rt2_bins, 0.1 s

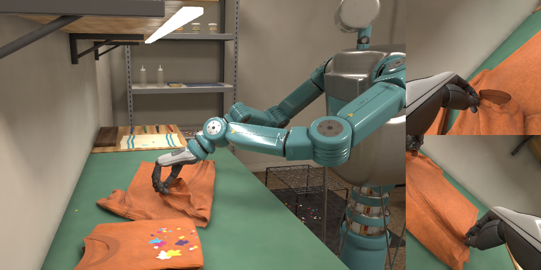R 620 -84 33, 24 0 -97, 97 -1 24, 0, tips 15 39 125, 22 51 126, 4 45 123. L 724 251 45, 24 2 -97, -97 -10 -24, 0, tips 16 -51 123, 20 -65 125, 5 -39 121. Base. Camera 628 1109 414, -1 -97 -24, -100 1 0

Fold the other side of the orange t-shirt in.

0 128 128 128 128 128 128 255 128 128 128 128 128 128 128 128 128 127 128 131 128 128 126 255 128 128 128 128 128 128 128 128 128 128 128 128
